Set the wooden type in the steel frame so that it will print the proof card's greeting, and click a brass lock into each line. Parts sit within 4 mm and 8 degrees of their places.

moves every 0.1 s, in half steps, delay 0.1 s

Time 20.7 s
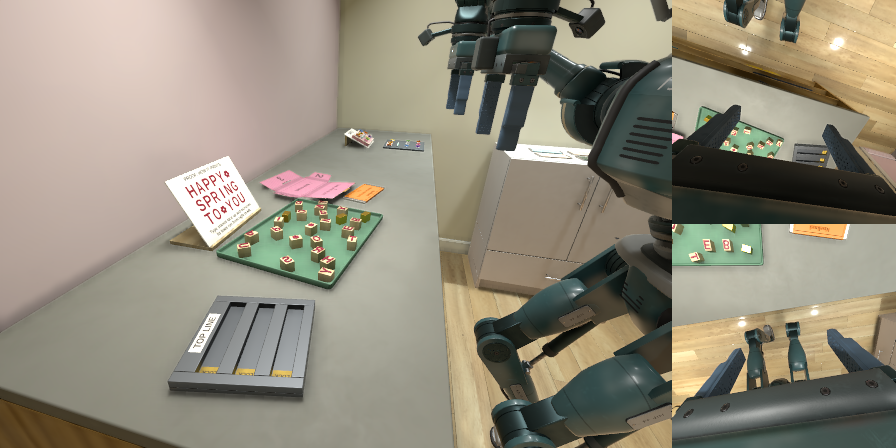C525 R567517437501600500519500598110e613472495 L555518362501600501482501402110e576475292

hold
B501500496
B504501485
B508501471
B512502457
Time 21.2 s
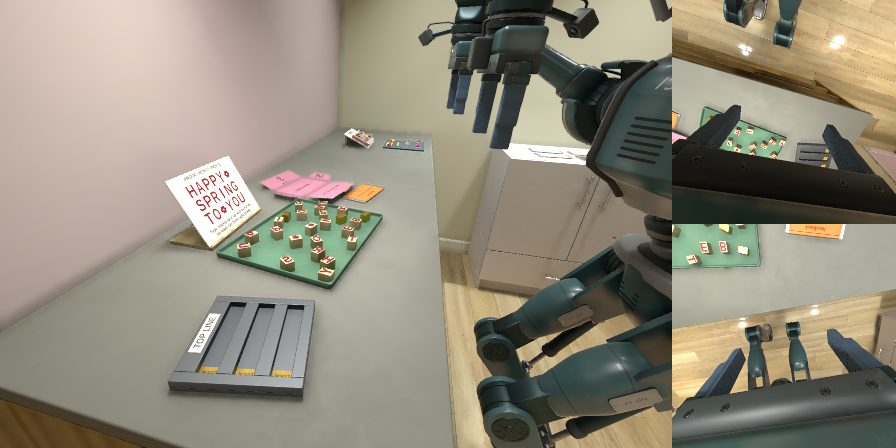C525 R568517440501600500523500597110e616472497 L552518367500600501477501403110e570475296

B515502446
B518502436
B520502431
B520503428
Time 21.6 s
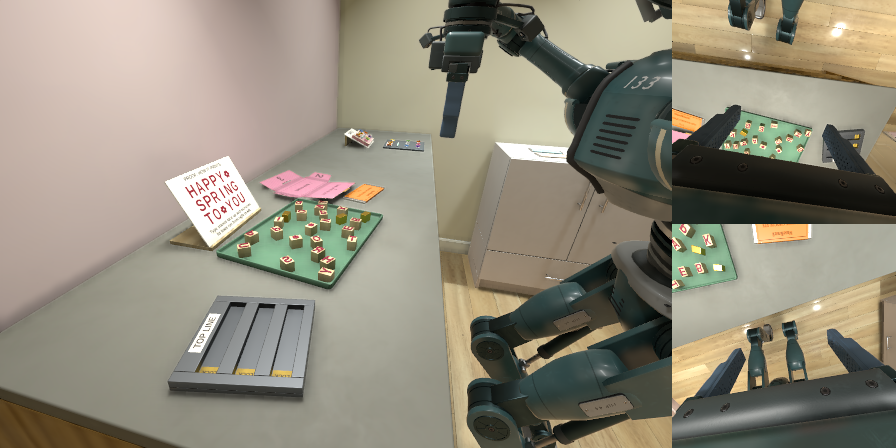C525 R572517457501600500540500591110e630472504 L543518387501600500460501409110e548475314

B520503428
B518502433
B516502441
B514502450
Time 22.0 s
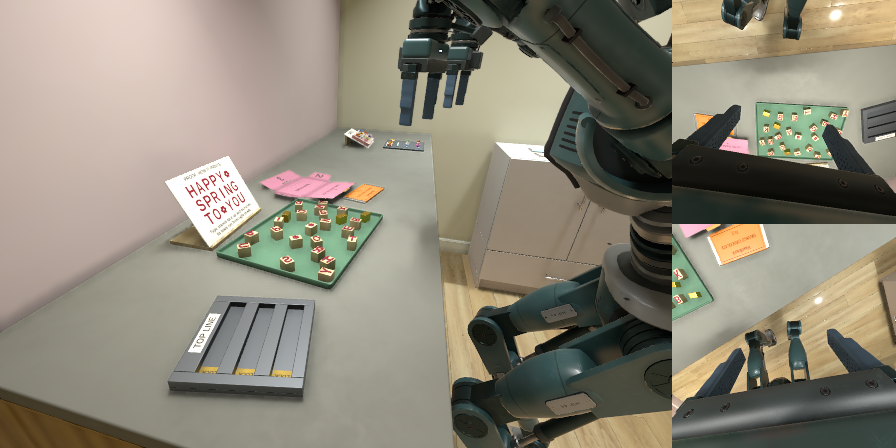C525 R582517475501600500560500580110e647472507 L538518414501600500440501420110e528475339

B511501463
B507501476
B502500490
hold
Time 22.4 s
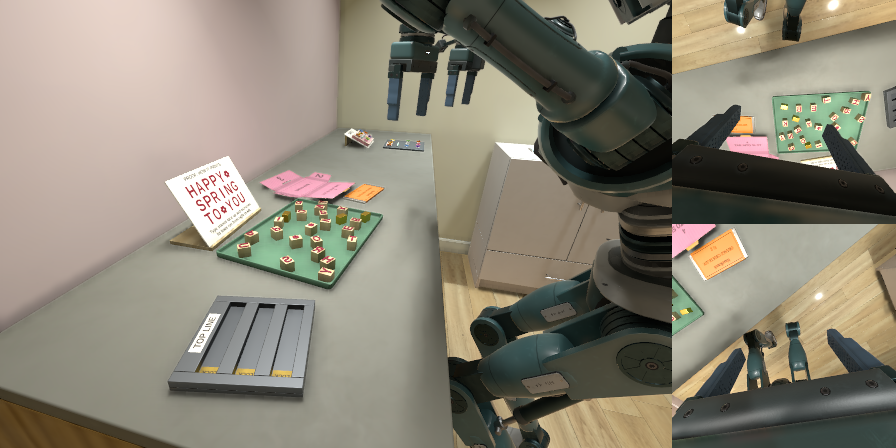C525 R585517480501600500565500576110e654472508 L537518421501600500435501424110e521475350

hold
hold
hold
L497504495
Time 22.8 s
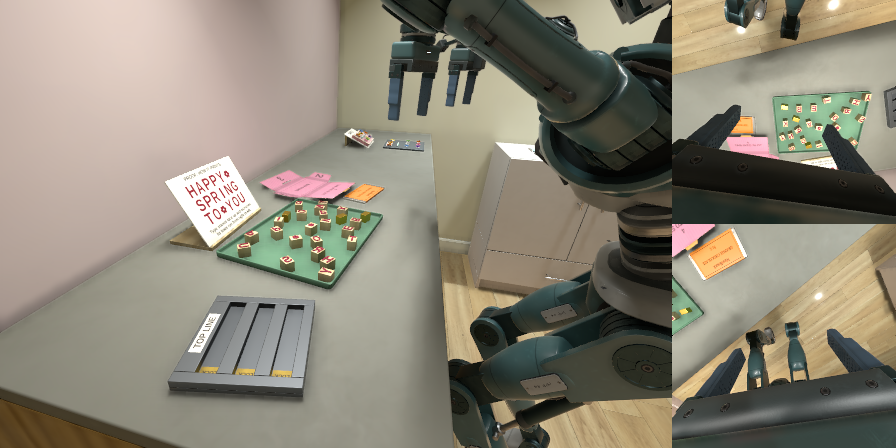C525 R585517480501600500565500576110e654472508 L538518421501600500435501424110e522475349

L490510488
L470526472
L452544453500498500500
L435560433
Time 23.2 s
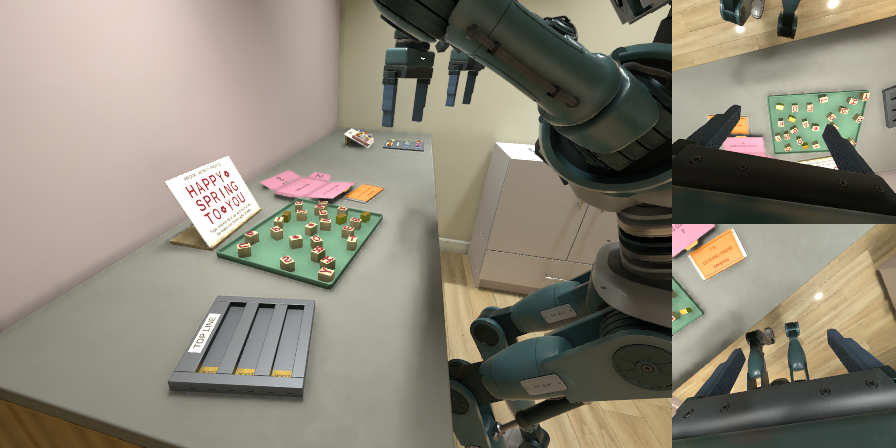C525 R585517480501600500565500576110e654472508 L530525413501600500436501423110e520480342

L424570423e501554417
L421572421500498502500
L419574418
L419574418498498502500
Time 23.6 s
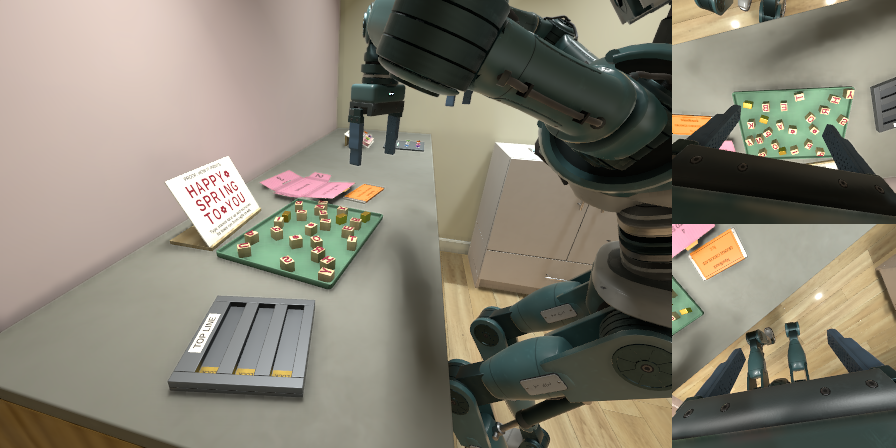C525 R585517480501600500565500576110e654472508 L515540397501600501437501423110e522494323

L423570421
L433562431500498500500
L445550445
L464532465500498502500
